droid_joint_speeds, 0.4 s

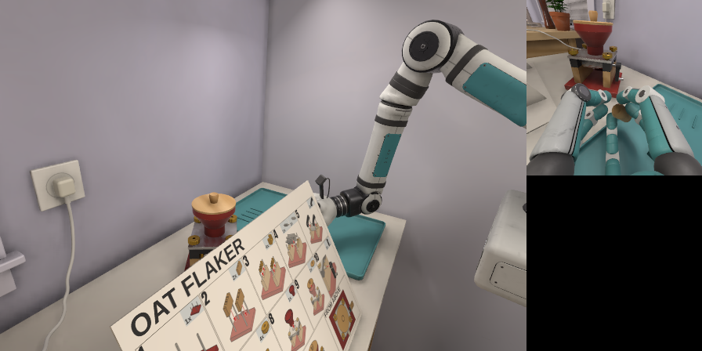R joints 6 53 119 115 76 -33, 588 165 863, 53 83 -19, 45 -47 -76, 30, tips 0 -21 145, 18 -6 144, 18 17 146, -17 16 146, -17 -6 144. Torso joints 661. Base. Camera 166 722 1259, 62 -70 -36, -73 -68 4

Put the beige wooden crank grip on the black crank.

[0.02, 0.14, -0.53, -0.62, 0.00, -0.68, 0.91, 0.000, 0.000, 0.000, 0.000, 0.000, 0.000, 0.000, 0.000, 0.000, 0.000, 0.000, 0.000, 0.000, 0.000, 0.000, 0.000, 0.000, 0.000, 0.000]
